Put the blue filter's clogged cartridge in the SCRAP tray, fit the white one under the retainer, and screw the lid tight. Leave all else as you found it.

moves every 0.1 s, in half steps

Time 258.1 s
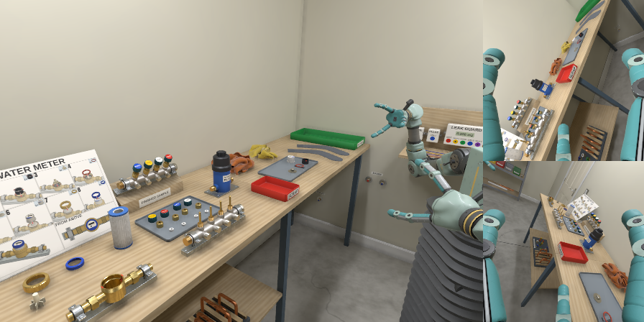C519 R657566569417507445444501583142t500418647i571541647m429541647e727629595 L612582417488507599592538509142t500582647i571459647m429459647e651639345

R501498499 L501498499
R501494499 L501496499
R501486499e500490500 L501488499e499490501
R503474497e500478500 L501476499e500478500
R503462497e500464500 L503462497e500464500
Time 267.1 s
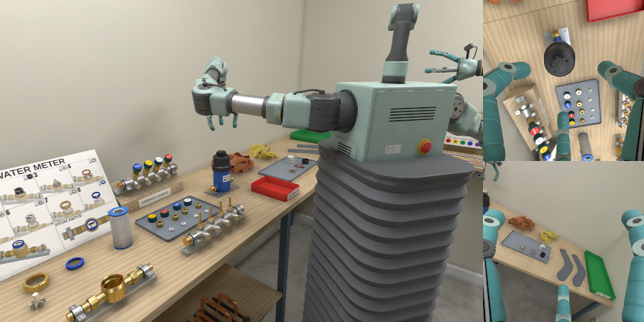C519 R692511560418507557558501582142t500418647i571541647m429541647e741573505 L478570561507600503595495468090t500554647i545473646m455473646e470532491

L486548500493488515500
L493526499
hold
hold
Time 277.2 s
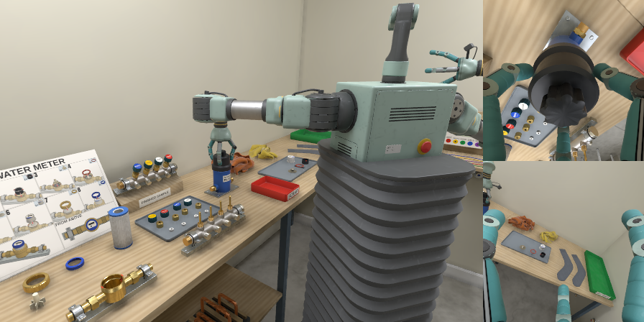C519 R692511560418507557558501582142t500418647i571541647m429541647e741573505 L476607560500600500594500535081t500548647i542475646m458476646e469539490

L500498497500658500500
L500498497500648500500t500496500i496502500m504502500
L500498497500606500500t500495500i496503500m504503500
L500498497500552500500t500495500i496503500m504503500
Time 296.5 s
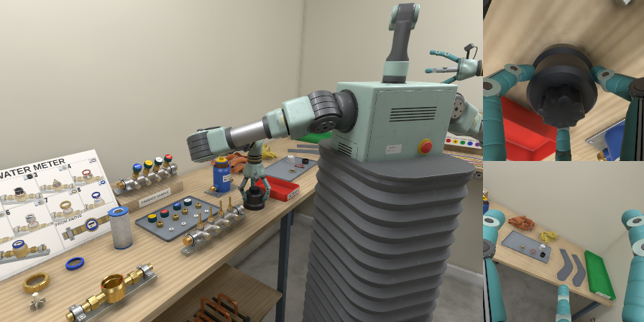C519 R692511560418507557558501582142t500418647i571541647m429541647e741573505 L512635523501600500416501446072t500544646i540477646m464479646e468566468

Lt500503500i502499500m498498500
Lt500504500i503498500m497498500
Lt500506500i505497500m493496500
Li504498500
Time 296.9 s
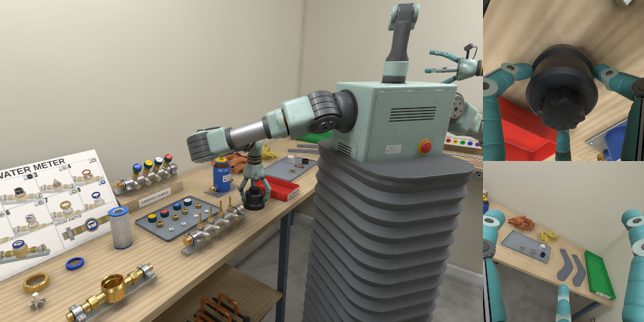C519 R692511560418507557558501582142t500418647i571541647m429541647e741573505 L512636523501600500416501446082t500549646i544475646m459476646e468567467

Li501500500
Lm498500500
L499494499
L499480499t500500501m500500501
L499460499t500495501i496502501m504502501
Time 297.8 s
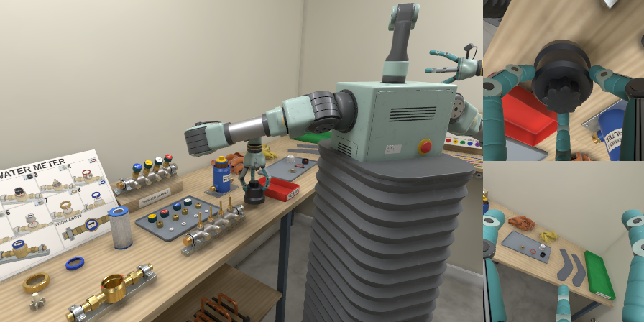C519 R692511560418507557558501582142t500418647i571541647m429541647e741573505 L512621523500600501417501444071t500542647i539477647m463478647e467561468

L486358511503480503500t500483495i477514493m522513493
L476360521506474503500t500473490i462523483m534521484
L461374535508466506500t500469488i460524480m537523481
L449392548513462507500i465525482m527515487
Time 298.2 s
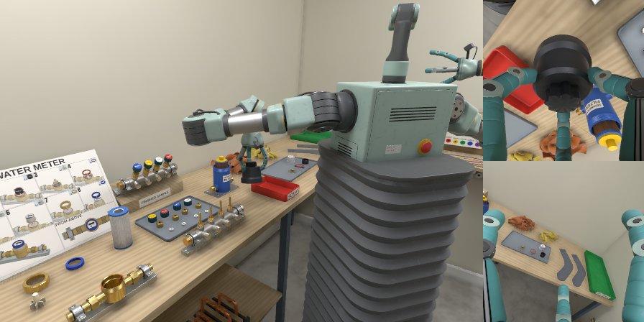C519 R692511560418507557558501582142t500418647i571541647m429541647e741573505 L508601527498600503425501434059t500540646i534477646m473484644e465553470

L437420559515458507500i465526482m526514488
L429442567518456507500i466526482
L422464577516454504500i466527482
L414478584510454502500
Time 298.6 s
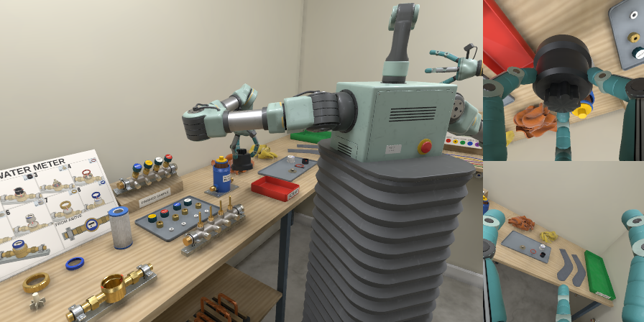C519 R692511560418507557558501582142t500418647i571541647m429541647e741573505 L497593538493599511442505419059t500539646i535477646m473484644e465549472

L409490590500456494500
L404496591490460490500
L409498590485468487500
L416500583485474487500i466528482m526514488
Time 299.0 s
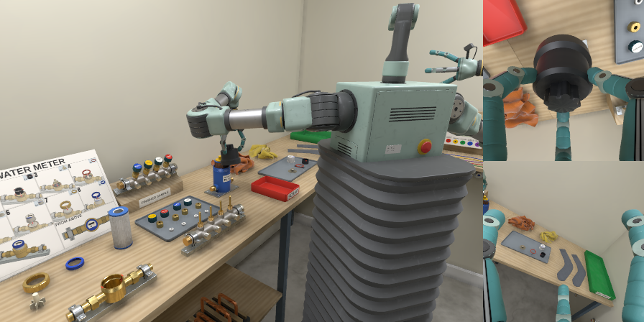C519 R692511560418507557558501582142t500418647i571541647m429541647e741573505 L484592551498600504460503408059t500540646i536479646m474484644e467549481

L431500567487482490500
L440504556497488497500i461520483m525516485
L452510542501492501500
L463514531506496506500
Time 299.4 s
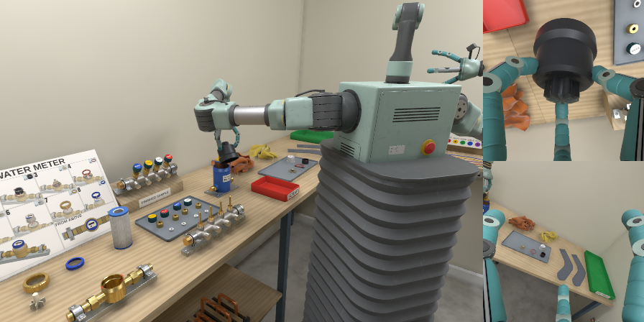C519 R693511559418506557558501582142t500418647i571541647m429541647e741573505 L479590557504600497467498406062t500544645i544487645m478484646e470547491

hold
hold
hold
hold
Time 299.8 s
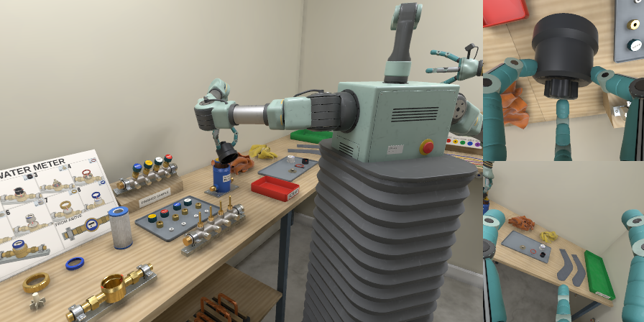C519 R693511559418507557558501582142t500418647i571541647m429541647e741573505 L478590559504600497467499406060t500542645i543485645m478486645e471546492

L493510501
L497502497
L506490492508502509500
L517478489510504507500
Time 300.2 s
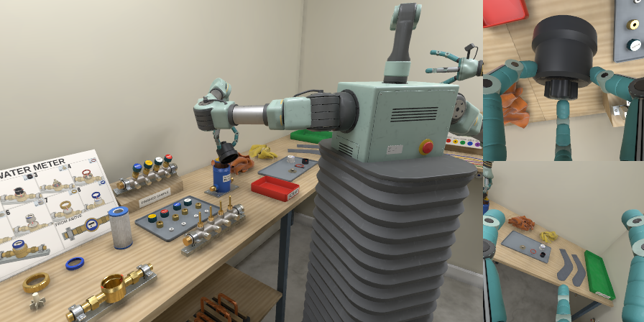C519 R692511560418507557558501582142t500418647i571541647m429541647e741573505 L478589558503600498467499406059t500541645i541482645m476486646e470546492

L541470496515508507500
L565468506521514504500t500471491i460520484m526515483
L585472526525522503500i463523483m529514482
L590482543530528502500
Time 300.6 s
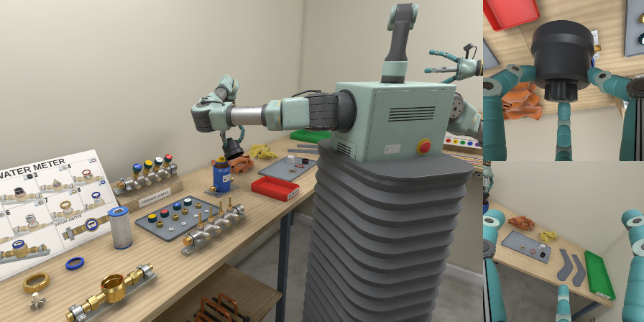C519 R692511560418507557558501582142t500418647i571541647m429541647e741573505 L487586561501600507460507409059t500539645i538479646m474486645e470546490

L586490559534532500500t500473491i464525483
L573498566537534500500
L560502567538534502500i463525483m529513483
L550508563537536503500
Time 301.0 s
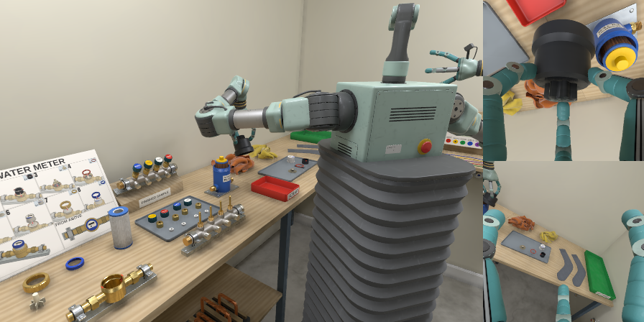C519 R692511560418507557558501582142t500418647i571541647m429541647e741573505 L498585571503597525445523420059t500540645i540481646m475485645e472551494

L542518557537536506500
L535530550538536507500
L528544546540534509500i461523482m527513485
L524556541541532510500
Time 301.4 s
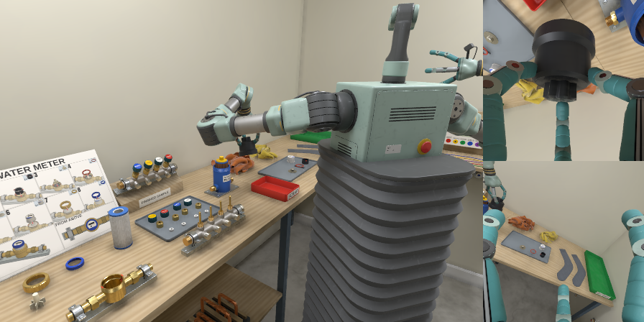C519 R692511560418507557558501582142t500418647i571541647m429541647e741573505 L504590580506590543430535437059t500540645i541482646m476485644e474559493

L521566538539532512500
L519576534539530515500
L517588534538530516500
L515596533537528514500
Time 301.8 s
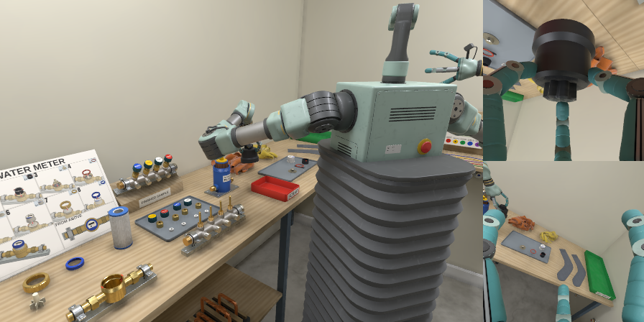C519 R692511560418507557558501582142t500418647i571541647m429541647e741573505 L507602586509580559419540457059t500540645i541482646m476485644e475570489

L512598530532522513500
L510590524525518512500
L507576518520512509500
L506558514513508507500i461524481m527512485
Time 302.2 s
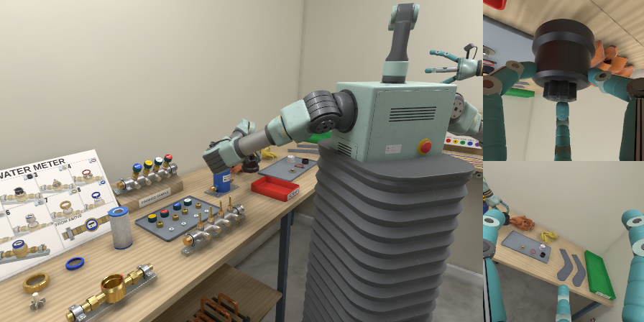C519 R692511560418507557558501582142t500418647i571541647m429541647e741573505 L509615591511572568414541470059t500540645i541482646m476485644e479581484

L503536506510504504500
L503518503
hold
hold
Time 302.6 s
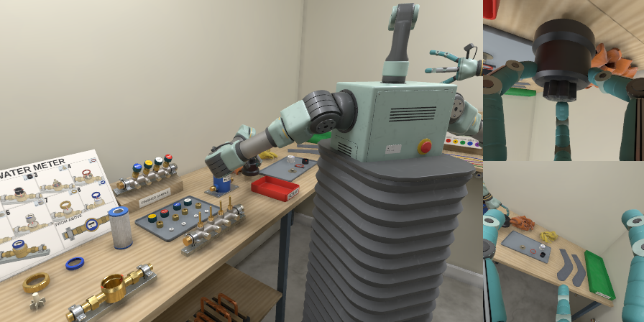C519 R692511560418507557558501582142t500418647i571541647m429541647e741573505 L509619592511570570413540473059t500540645i541482646m476484644e481585483

hold
Lm526511486
L499498496497500500500
L497504497492500500500
L496512499486500500500
L496518501477500500500
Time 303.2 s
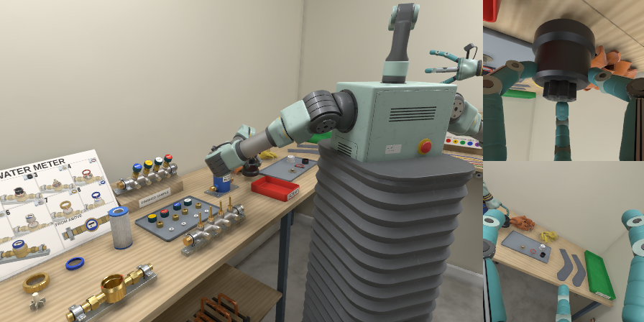C519 R692511560418507557558501582142t500418647i571541647m429541647e741573505 L509620591510573568413539471059t500539645i541482646m477484644e481584484

L496520504472500500500
L497526503475500500500
L499528501479500498500
L500532497
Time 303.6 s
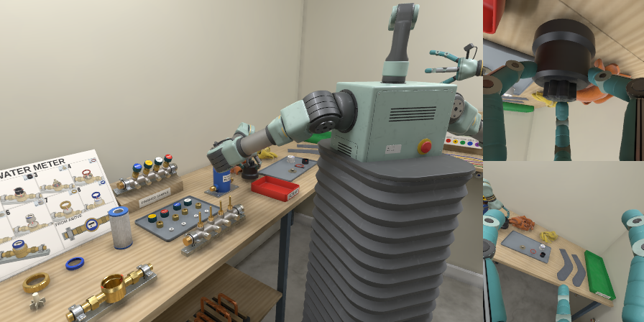C519 R692511560418507557558501582142t500418647i571541647m429541647e741573505 L509624592510581558413535467059t500539645i541482646m477484644e482582490

L499528496
L499520496497500500500
hold
hold
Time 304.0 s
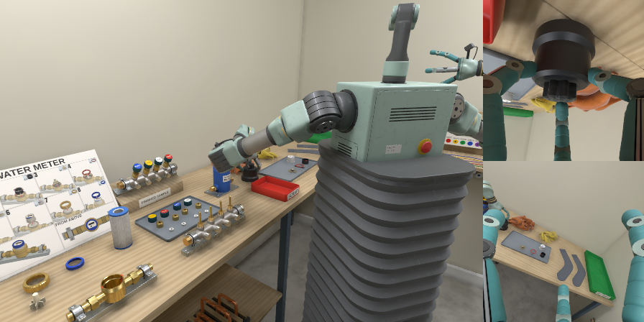C519 R692511560418507557558501582142t500418647i571541647m429541647e741573505 L509627592511582556413535466059t500539645i542482646m477484644e483583491

Lm525511488
hold
L500508497
Lt499479494i469519488m519508492
Lt500493499i489507498m507503498
Lt500501500i501500500m499500500
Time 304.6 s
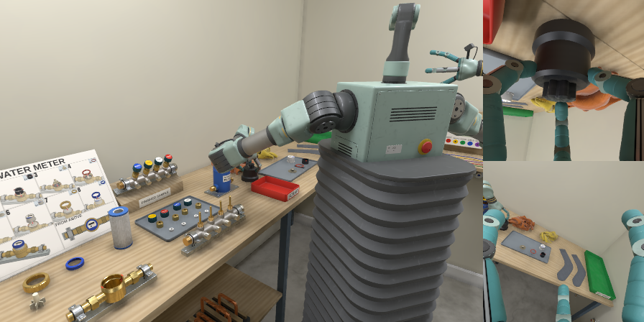C519 R692511560418507557558501582142t500418647i571541647m429541647e741573505 L509627592511582556413535466060t500540645i542482646m477483644e483583491

Lt500502500i501499500m498499500
Lt500503500i502499500m497498501
Lt500504500i503499500m495497501
Lt500512501i509492501m478489503
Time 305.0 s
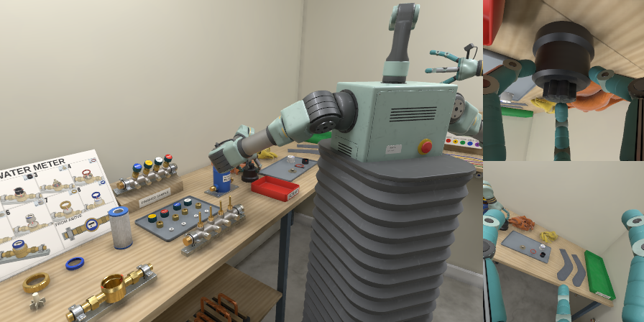C519 R692511560418507557558501582142t500418647i571541647m429541647e741573505 L509628592511582556413535466066t500543646i545481646m475482643e483583491

Lt500513500i508491500m471486502
Lt500510500i503493500m470487500
Lt500504500i498497500m488495500
L499494496m500501500
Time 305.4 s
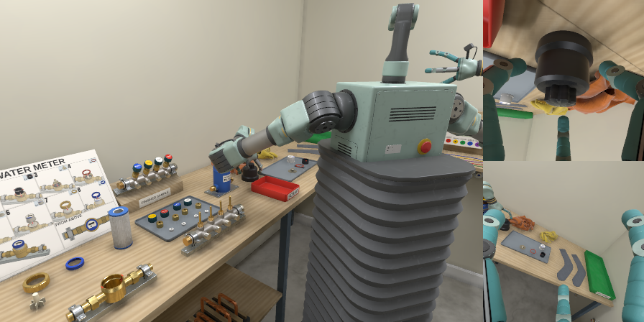C519 R692511560418507557558501582142t500418647i571541647m429541647e741573505 L509629592511583555413534466101t500555646i550472647m446469646e483583491

L497480491m506503501
L496460484e483474497
L495428477496496499500
L493402470493492496500
